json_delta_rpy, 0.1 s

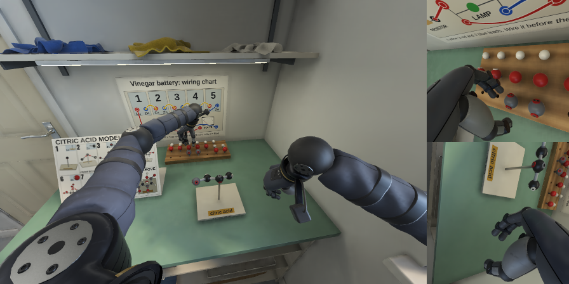R 475 29 210, 46 -44 -77, 1 87 -49, 40, tips 15 19 124, 24 74 126, 7 74 125, -10 40 66, -21 39 60. L 596 563 119, -11 -22 -97, -5 -97 22, 43, tips 15 -18 124, 24 -76 125, 6 -76 125, -10 -40 66, -21 -39 60. Base. Head 36 34. Camera 122 52 589, 67 49 -56, 58 -81 0

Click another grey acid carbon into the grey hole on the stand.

{"left": {"position": {"x": -1.6, "y": 6.0, "z": -4.5}, "rotation": {"roll": 0.3, "pitch": 0.7, "yaw": 0.5}}}
